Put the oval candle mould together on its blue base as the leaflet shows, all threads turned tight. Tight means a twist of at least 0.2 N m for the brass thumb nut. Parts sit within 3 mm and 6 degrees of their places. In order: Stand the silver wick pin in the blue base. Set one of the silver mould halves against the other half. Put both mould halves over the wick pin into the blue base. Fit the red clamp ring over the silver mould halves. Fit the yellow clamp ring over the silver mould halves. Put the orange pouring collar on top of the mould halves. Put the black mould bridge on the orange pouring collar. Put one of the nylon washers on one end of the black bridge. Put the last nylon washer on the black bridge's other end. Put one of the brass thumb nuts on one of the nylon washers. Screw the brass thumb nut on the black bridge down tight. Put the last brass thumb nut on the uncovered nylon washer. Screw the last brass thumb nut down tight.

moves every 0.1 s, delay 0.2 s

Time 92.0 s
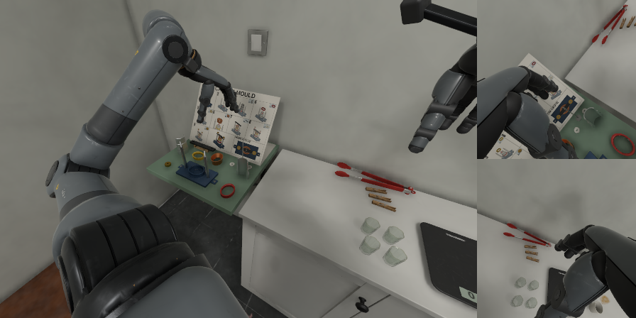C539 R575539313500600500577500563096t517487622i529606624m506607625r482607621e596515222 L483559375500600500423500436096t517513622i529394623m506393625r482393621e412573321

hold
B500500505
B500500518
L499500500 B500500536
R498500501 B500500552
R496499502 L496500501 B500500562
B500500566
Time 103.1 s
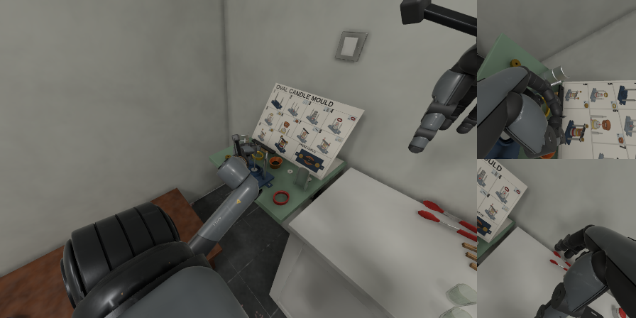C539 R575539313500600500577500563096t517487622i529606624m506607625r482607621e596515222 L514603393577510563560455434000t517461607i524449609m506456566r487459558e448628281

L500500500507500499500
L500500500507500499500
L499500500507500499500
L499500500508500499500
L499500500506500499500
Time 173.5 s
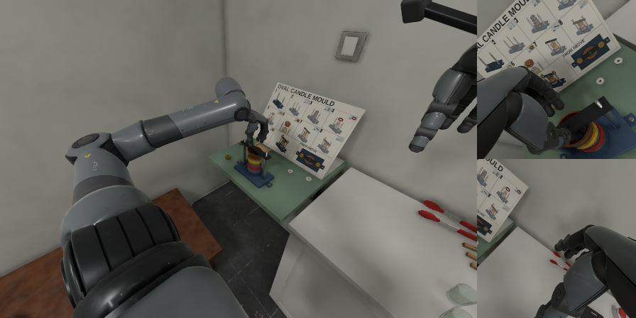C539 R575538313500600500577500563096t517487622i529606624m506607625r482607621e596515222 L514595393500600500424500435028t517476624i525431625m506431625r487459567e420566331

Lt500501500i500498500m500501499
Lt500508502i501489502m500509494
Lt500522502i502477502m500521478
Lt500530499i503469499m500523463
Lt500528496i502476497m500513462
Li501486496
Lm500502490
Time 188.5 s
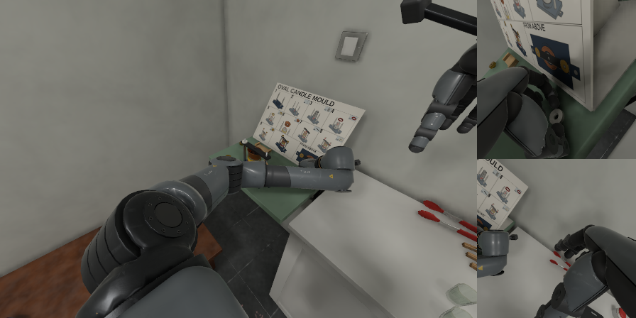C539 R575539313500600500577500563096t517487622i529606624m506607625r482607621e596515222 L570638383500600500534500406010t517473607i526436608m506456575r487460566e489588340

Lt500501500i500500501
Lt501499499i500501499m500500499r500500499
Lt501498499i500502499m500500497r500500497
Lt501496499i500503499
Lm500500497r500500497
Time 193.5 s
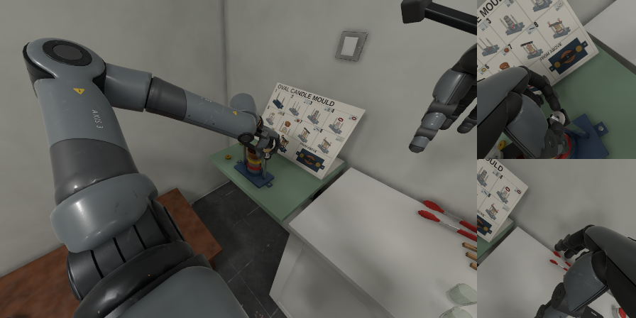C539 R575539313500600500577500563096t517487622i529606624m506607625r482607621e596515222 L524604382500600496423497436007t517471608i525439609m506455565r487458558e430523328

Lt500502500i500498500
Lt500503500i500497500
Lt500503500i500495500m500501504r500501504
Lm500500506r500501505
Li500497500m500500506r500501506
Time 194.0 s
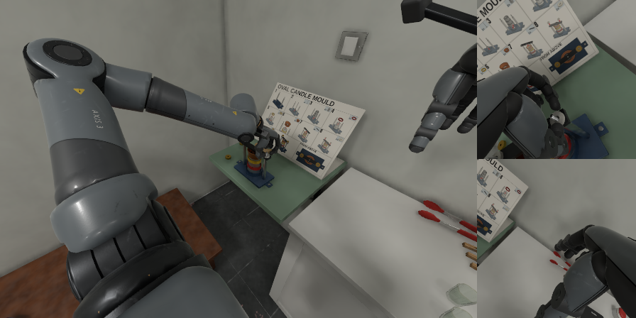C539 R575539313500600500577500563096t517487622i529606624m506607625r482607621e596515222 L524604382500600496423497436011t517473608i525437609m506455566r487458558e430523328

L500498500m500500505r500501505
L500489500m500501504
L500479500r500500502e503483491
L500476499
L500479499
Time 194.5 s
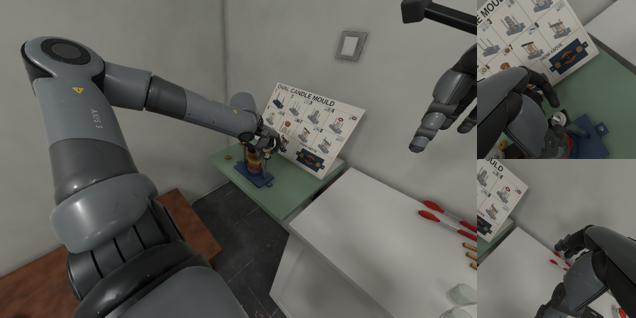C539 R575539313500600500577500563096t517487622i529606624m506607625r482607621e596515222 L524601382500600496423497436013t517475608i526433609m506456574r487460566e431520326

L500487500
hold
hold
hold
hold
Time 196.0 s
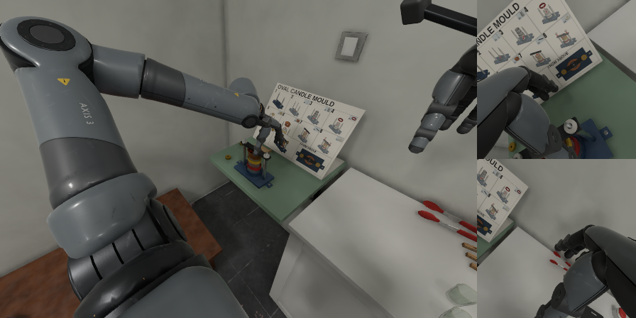C539 R575539313500600500577500563096t517487622i529606624m506607625r482607621e596515222 L524594382500600496423497436096t517512622i529394624m506393625r487460566e431517324

Lt500495501i500503501m500501500
L498498507t500487502i499510501m500507500
L494495518500499500500t500483501i499515501m500512500
L490492530500498500500t500486501i499513500m500511500
L488490540501497500500t500489500i499511500m500512500
L486491545501497500500t500488500i499512500m500512500
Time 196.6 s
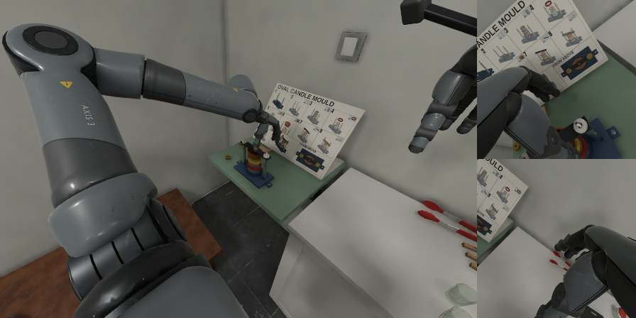C539 R575539313500600500577500563096t517487622i529606624m506607625r482607621e596515222 L521592390500600496424497435074t517496624i528409625m506404625r487460566e430521326

L485493547501497500500t500492500i499512500m500512500
L485496549502496500500t500495500i499511500m500512500
L484500549502496500500t500497500i500505500m500511500
L485507547501496500500i500503500m500505500
L487515544501497501500t500497500m500504500
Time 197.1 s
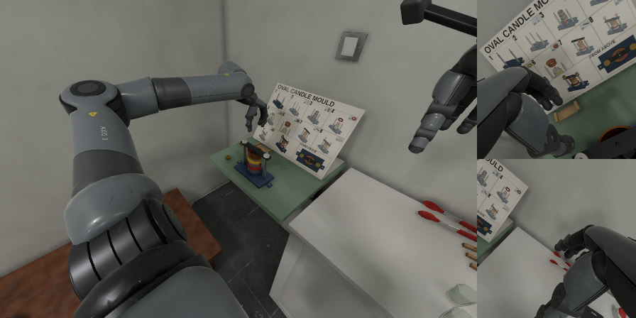C539 R575539313500600500577500563096t517487622i529606623m506607625r482607621e596515222 L514589413501600497428499430047t517486624i526424625m506420625r487460566e429540335

L489525539502497501500t500497500
L491534534502497500500t500499500i500501500
L492539530502497500500t500495499i500503499m500503499r500500499
L492541527502497500500t499500500i500501500m500501500r500500501
L491541526502497500500t499499500
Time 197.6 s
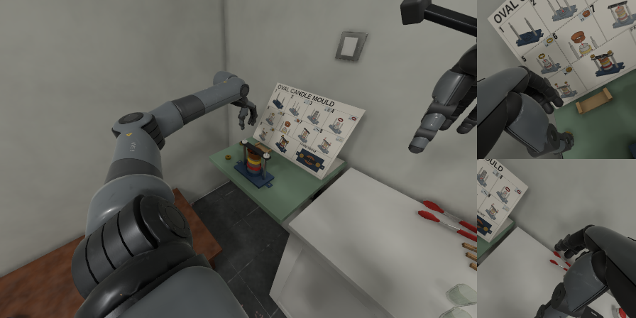C539 R575539313500600500577500563096t517487622i529606624m506607625r482607621e596515222 L507605436500600498433499426039t517482624i526426625m506426625r487460566e442562344

L492539524i500499500m500499500r500500501
L495533517502498500500t500499500
L498526509
L499514504
L499504501
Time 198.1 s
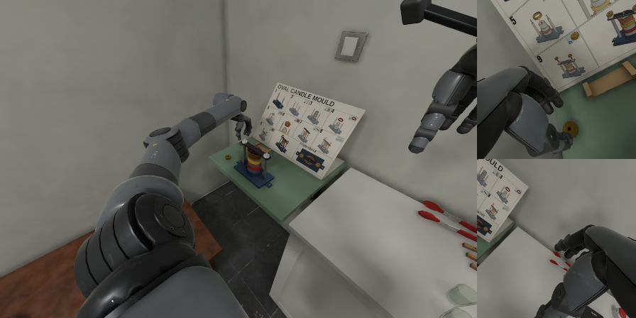C539 R575539313500600500577500563096t517487622i529606624m506607625r482607621e596515222 L503624446500600499436499423038t517481624i526427624m506426624r487460567e452571346

hold
hold
L500507499
L499515499
L499518499
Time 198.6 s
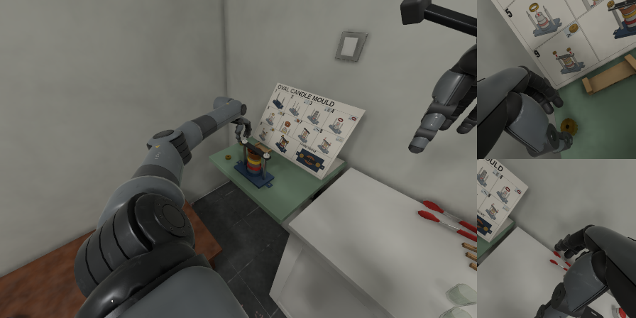C539 R575539313500600500577500563096t517487622i529606624m506607625r482607621e596515222 L503627446500600500436500423038t517481624i526426624m506426624r487460567e453573346

L500515500
L500509500
hold
hold
Lt500497500i500502500m500502500
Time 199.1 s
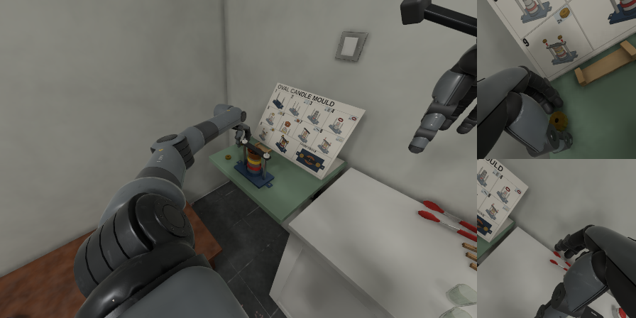C539 R575539313500600500577500563096t517487622i529606624m506607625r482607621e596515222 L503634446500600500436500423038t517481624i526426624m506426624r487460567e455575346

Lt500495500i500504500m500505500
Lt500495500
Lt500495500i500504500m500505500
Lt500496500i500504500m500505500
Lt500496500m500505500
Lt500496500i500504500m500505500
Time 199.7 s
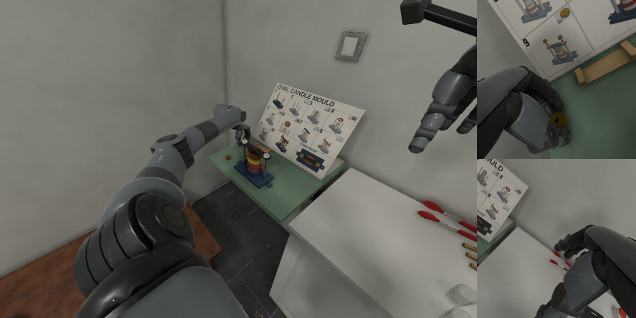C539 R575539313500600500577500563096t517487622i529606623m506607625r482607621e596515222 L503634446500600500436500423027t517475624i526431624m506432624r487460567e455575346

Lt500501500i500504500m500500501
Lt500501500m500499500
Lt500498499i500499500m500501499
Lt501492499i500500499m500504499r500500499
Lt501491499i500501500m500504499r500500497
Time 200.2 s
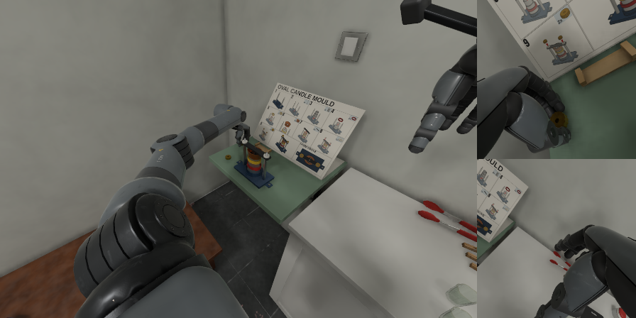C539 R575539313500600500577500563096t517487622i529606623m506607625r482607621e596515222 L503634446500600500436500423023t517474624i525435624m506434625r487460567e455575346

Lt500494499
Lr500500497
Lt500494498i500503499m500505498r500500497
Lt500493498r500500497
Lt500492498i500504499m500506498r500500497
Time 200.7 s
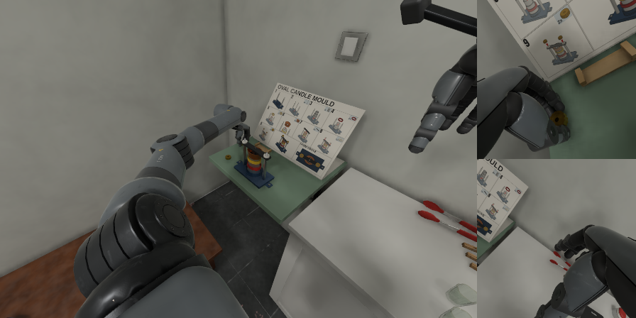C539 R575539313500600500577500563096t517487622i529606623m506607625r482607621e596515222 L503634446500600500436500423021t517472624i525435625m506435625r487460564e455575346

L500498500t500491498r500500497
L500489499
L500477498500498501500t501491498r500499497
L499466493500492501500e477482498
L500458487500486500500
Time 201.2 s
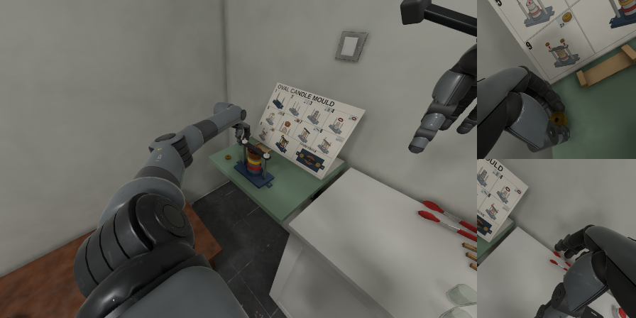C539 R575539313500600500577500563096t517487622i529606623m506607625r482607621e596515222 L503629446500600500437500423020t517472623i525436624m506435625r487459559e453573345

L500455483500483500500t501489498i500504499m500506498r500499499
L500454483500481499500m500507498
L500454483500480499500r500499499
L501456481499480500500t501489497
L500463474499477500500
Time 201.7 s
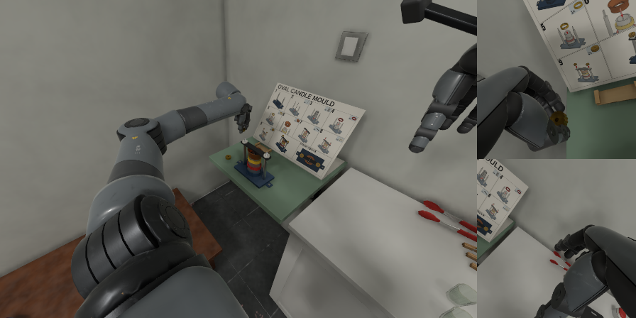C539 R575539313500600500577500563096t517487622i529606624m506607625r482607621e596515222 L503604438500600501465501406020t517471624i525436624m506435625r486458557e439560343

L500471465499473500500
L499484457499471500500
L499495453499471500500
L499500453499472500500e494483494
L499501457499474500500
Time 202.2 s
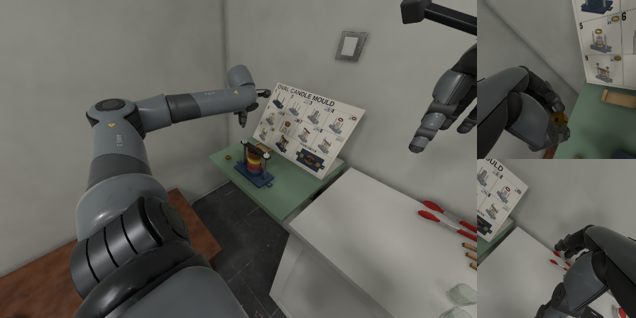C539 R575539313500600500577500563096t517487622i529606624m506607625r482607621e596515222 L503592421500600500508500400019t517471624i525436624m506435625r486457556e433550339

L500506470499481500500
L500511484499490500500
L500509493499496500500
hold
L500500500499500500500
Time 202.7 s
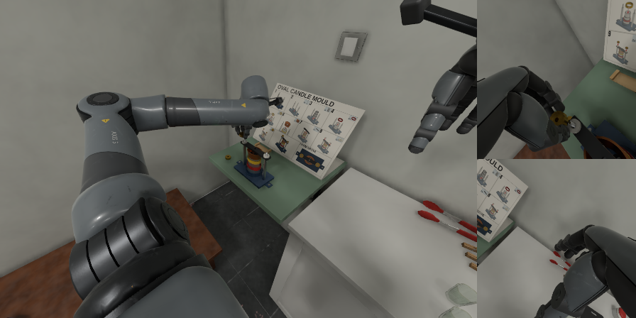C539 R575539313500600500577500563096t517487622i529606624m506607625r482607621e596516222 L502595404500600501541501409019t517471624i525436624m506435625r486457556e431546338

hold
hold
L501499500
L503499500
L504499501
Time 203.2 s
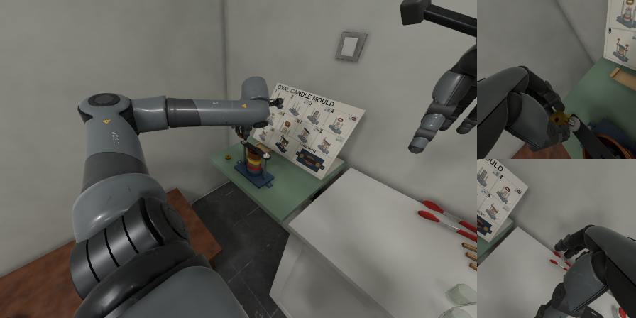C539 R575539313500600500577500563096t517487622i529606624m506607625r482607621e596516222 L503595404500600500542500409019t517471624i525436624m506435625r486457556e431547338

L504499501
L504499500
L503500500501500500500
L502503500
L501506500
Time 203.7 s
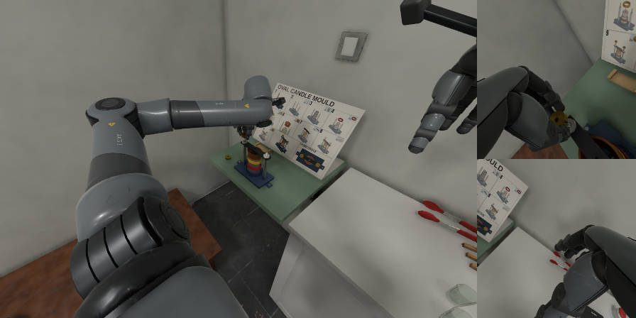C539 R575539313500600500577500563096t517487622i529606623m506607625r482607621e596515222 L505595404500600500542500409019t517471624i525436624m506435625r486457556e433550339

L500509500
L500509500500501500500
L500506500500507500500
L500502499500515500500
L500500499500523500500
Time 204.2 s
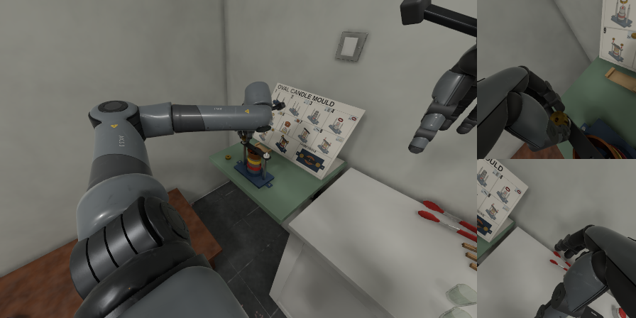C539 R575539313500600500577500563096t517487622i529606624m506607625r482607621e596516222 L505599404500600501540500408019t517471624i525436624m506435625r486457556e433551339

L500500499500527500500
L501500499500526500500
L501500499500521500500t499490498m500507497
L500500499499512500500
hold
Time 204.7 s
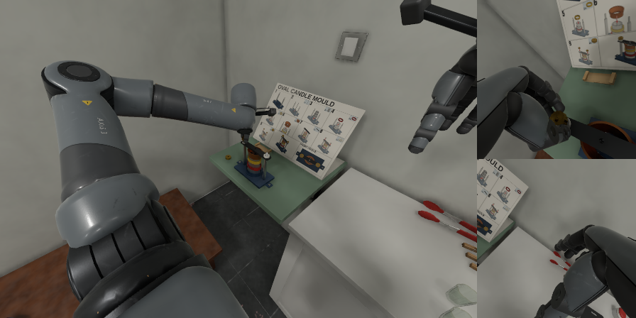C539 R575539313500600500577500563096t517487622i529606624m506607625r482607621e596516222 L505599404500600501495501400019t517471624i525436624m506435625r486457556e430527330

L501500500500501499500
hold
L500500499
hold
hold
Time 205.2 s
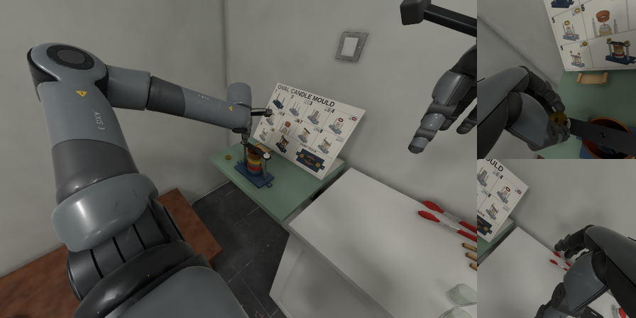C539 R575539313500600500577500563096t517487622i529606624m506607625r482607621e596516222 L505599404500600501491501400019t517471624i525436624m506435625r486457556e430525329

Lt500492498i500503499m500506498
Lt500497500i500501500m500502500
L500500500t500501500i500499500m500499500
Lt500501500i500499500m500499500
Lt500502500i500498500m500498500
Lt500502500i500497500m500498500
Lt500506499i501494500m500495499r500501502
Lt500507499i501493500m500493499r500501505
Lm500495500r500501505
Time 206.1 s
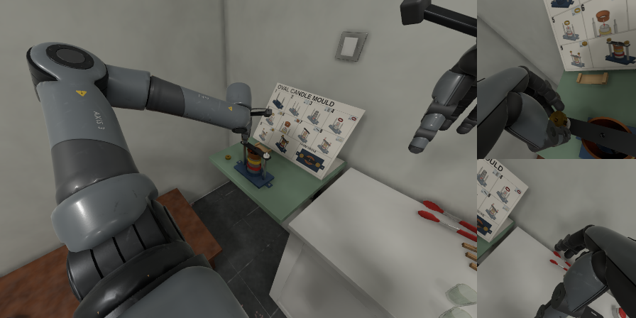C539 R575539313500600500577500563096t517487622i529606624m506607625r482607621e596516222 L505599404500600501491501400025t517474624i525433625m506432625r486457556e430525329

Lr500501505
L500500501t500501500r500501505
L500500505r500501505
L499501510
L493501512
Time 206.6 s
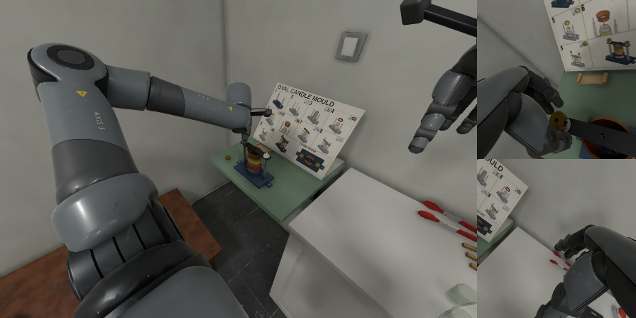C539 R575539313500600500577500563096t517487622i529606623m506607625r482607621e596516222 L505599405500600501491501400038t516481623i526426625m506426625r487460564e430525329

L489501513t500499500
L491500516500500501500t500495500
L497500520t500492500
L507500521t502489500
L518500517t504487499
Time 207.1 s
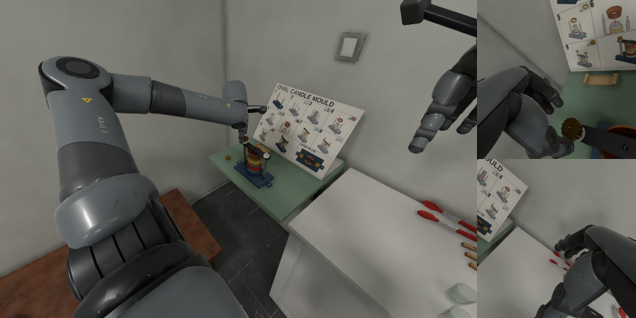C539 R575539313500600500577500563096t517487622i529606624m506607625r482607621e596516223 L502599413500600500491500400046t513488624i526426625m506426625r487460567e429533333

L525500502t506489499
R504500498 L525500487t505495499
L511498480t502500500
R499499498 L495498479t500504501
L485500486t499505501
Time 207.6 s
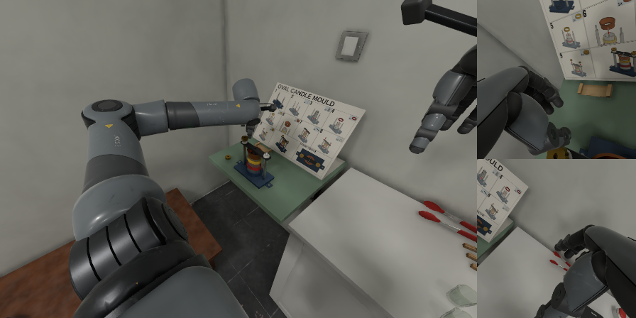C539 R575539313500600500577500563096t517487622i529606623m506607625r482607621e596515222 L510599412499600500491500400032t518474623i526426625m506426625r487460567e429548337

R497500501 L482501494t498505501
L482501501t495505500
L483501507t493501500
R498499502 L487500516t493497499
L494500522t495493499
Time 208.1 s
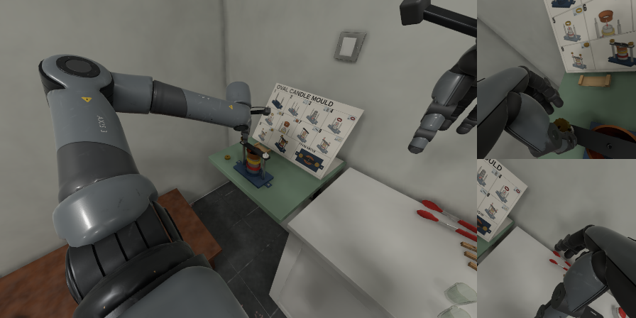C539 R575539313500600500577500563096t517487622i529606624m506607625r482607621e596516223 L503599409500600500491500400044t519487624i526426625m506426625r487460567e430527331

R499501503 L506500522t498489499e493560519
L517500517t502489499
R503501499 L525501502t503493500
L524500487t504498500
R502499496 L511499479t503502501
